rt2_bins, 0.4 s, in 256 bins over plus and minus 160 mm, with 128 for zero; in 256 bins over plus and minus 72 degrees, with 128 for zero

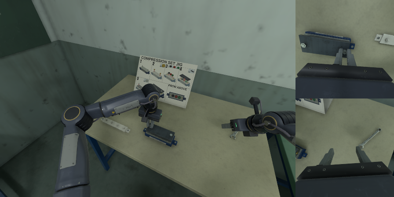R 444 -376 155, 56 5 -83, 9 -100 0, 68. L 497 11 71, 0 0 -100, 34 94 0, 13. Base. Camera 57 3 645, 76 4 -65, 5 -100 0

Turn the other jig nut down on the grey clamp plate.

0 128 128 128 128 128 128 98 128 128 128 128 128 114 191 128 128 128
